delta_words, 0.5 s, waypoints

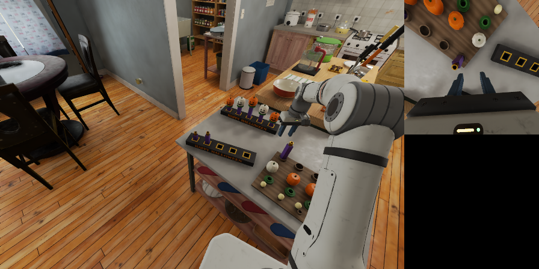R 408 543 551, -1 100 0, -100 -1 -1, 39. Base. Camera 745, 0 71 71, 100 0 0

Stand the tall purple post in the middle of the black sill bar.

R right 48 down 31 near 12 ccw 2 tipright 1 B500500500
